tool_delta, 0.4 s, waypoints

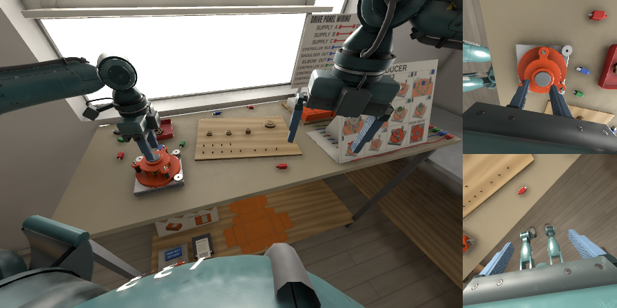R 181 206 260, 0 100 0, 97 0 -26, 110. L -224 315 354, 0 100 0, -9 0 100, 41. Base. Camera 425, 0 68 73, 100 0 0

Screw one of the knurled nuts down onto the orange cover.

R500500500 L483489496500501417493 B500500500
